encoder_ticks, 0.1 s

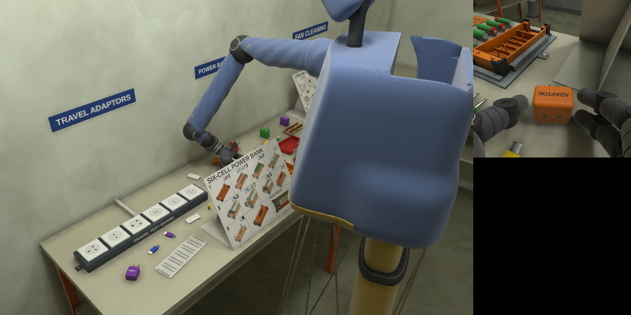R joints 85 29 -143 81 -80 44 34, 498 -389 39, -84 -3 -54, -4 100 0, 60, tips 0 -42 177, 15 41 178, -15 41 178. Torso joints 917. Base. Camera -76 1088 1134, 34 -77 -54, -92 -39 -1
3016,2383,426,2973,1143,2551,2432,60,0,-42,177,15,41,178,-15,41,178,917,0,0,2048

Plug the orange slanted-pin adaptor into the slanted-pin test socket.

3017,2380,420,2973,1151,2552,2436,61,0,-42,177,15,41,179,-15,41,179,916,0,0,2048
